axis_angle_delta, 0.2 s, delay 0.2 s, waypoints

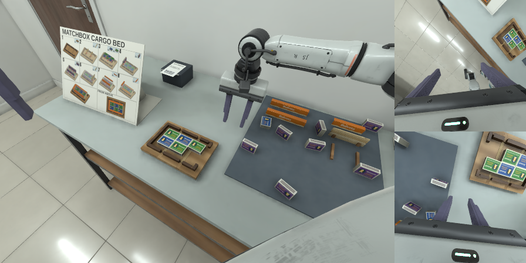R 513 -318 85, 3 3 -100, 72 69 4, 49. L 492 239 307, 0 0 -100, 0 -100 0, 128. Base. Head -22 48. Camera 143 -30 530, 62 -25 -74, -37 -93 0

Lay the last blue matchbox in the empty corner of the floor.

right position: 0.3 -9.8 0.0; rotation: -0.30 0.34 0.89 3.3
left position: 0.0 0.0 0.0
base: 0.0 0.0 0.0
head: -0.1 0.0
